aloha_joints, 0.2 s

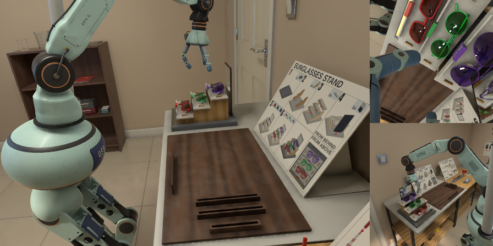R joints -29 30 77 -2 75 30, 450 262 241, -17 -5 -98, 99 -1 -17, 134, tips 0 -24 144, 87 50 136, -87 51 137. Torso joints 276. Base. Camera 386 -872 473, 0 92 -40, 100 -3 -9
[-0.510, 0.529, 1.351, -0.026, 1.318, 0.528, 0.94, 0.000, -0.024, 0.144, 0.087, 0.050, 0.136, -0.087, 0.051, 0.137, 0.276, 0.000, 0.000, 0.000]

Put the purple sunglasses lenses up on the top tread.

[-0.539, 0.446, 1.439, -0.022, 1.321, 0.557, 0.94, 0.000, -0.024, 0.144, 0.087, 0.050, 0.136, -0.087, 0.050, 0.137, 0.276, 0.000, 0.000, 0.000]
